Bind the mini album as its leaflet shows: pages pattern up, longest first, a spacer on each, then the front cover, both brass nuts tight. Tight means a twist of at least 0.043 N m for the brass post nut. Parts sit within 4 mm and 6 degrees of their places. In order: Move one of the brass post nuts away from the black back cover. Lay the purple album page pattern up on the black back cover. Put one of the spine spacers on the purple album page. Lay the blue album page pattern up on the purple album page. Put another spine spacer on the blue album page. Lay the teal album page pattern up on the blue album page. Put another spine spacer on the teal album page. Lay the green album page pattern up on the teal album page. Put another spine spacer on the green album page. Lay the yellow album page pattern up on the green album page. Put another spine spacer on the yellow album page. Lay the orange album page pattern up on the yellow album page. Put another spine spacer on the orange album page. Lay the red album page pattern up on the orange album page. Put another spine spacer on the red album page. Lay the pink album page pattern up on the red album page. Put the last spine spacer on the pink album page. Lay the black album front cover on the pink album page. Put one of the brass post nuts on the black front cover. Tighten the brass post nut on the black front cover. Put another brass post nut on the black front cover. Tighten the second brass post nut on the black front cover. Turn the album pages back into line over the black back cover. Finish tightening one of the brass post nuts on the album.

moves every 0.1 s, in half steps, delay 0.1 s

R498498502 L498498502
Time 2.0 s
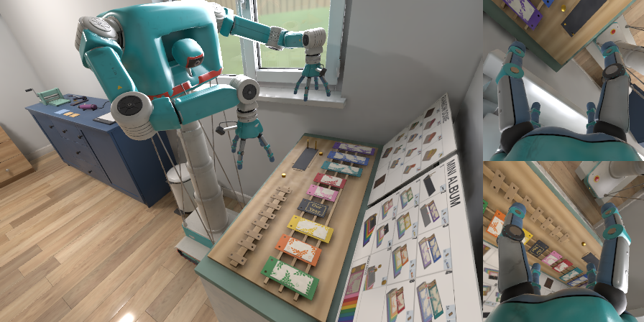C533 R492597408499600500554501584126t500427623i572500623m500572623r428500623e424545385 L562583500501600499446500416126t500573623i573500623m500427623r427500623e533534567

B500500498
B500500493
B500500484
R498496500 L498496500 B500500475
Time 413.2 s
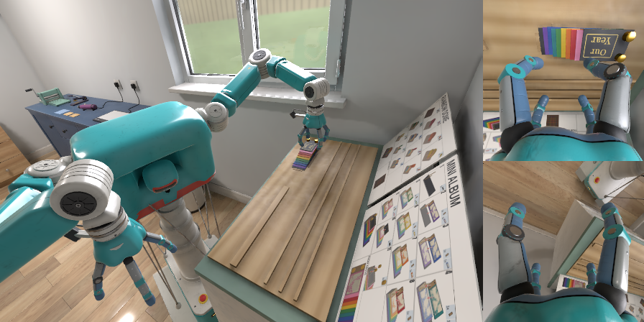C533 R432597314499600500580501560126t500427623i572500623m500572623r428500623e369575300 L554619454500600500479500598079t500546623i546500623m500454623r454500623e510549510

hold
hold
hold
hold
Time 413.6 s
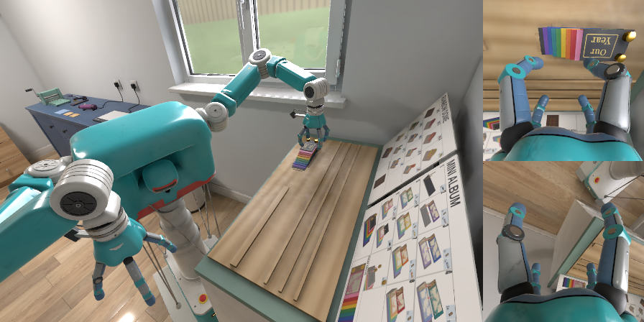C533 R432597314499600500580501560126t500427623i572500623m500572623r428500623e369575300 L554619454500600500479500598079t500546623i546500623m500454623r454500623e510549510

done
